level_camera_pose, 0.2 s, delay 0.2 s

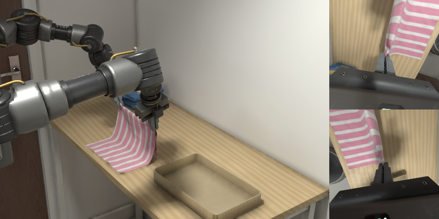R -38 723 1479, 7 94 34, 79 -26 55, 3. L -178 722 1680, 29 96 3, -79 26 -55, 3. Base. Camera 867, 0 41 91, 100 0 0
R490681620507594534579474555003 L456680670529596503421526445003 B500500500

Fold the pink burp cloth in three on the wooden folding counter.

R485684616509593536579471555006 L450684666531595505421529445005
